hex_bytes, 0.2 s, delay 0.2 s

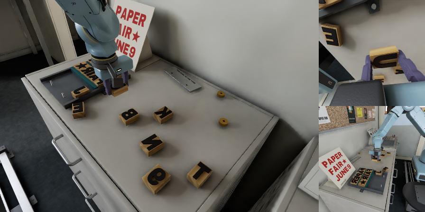R -140 359 466, 0 100 0, 74 0 67, 49. Base. Camera 434, 2 67 74, 100 -2 0

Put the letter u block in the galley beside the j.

A776E08558098157CE72F800800800
